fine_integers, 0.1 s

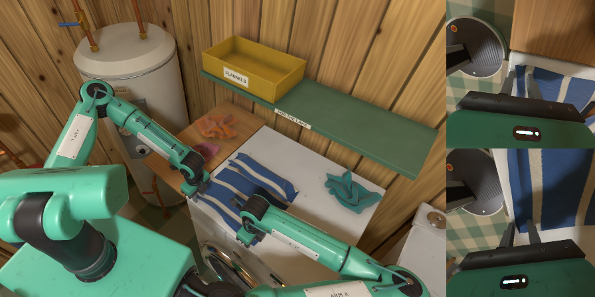R 357 -225 14, -3 0 -100, 96 -28 -3, 28. L 442 27 13, 1 -1 -100, 96 -28 1, 28. Base. Camera 11 -306 899, 59 29 -75, 41 -91 -3
35702,-22531,1399,-24937,-18717,366,2778,44248,2656,1311,25090,18778,16,2805,0,0,0

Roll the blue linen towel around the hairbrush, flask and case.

35703,-22546,1221,-24918,-18705,385,2375,44383,2669,1041,25106,18786,-1,2299,13,9,5
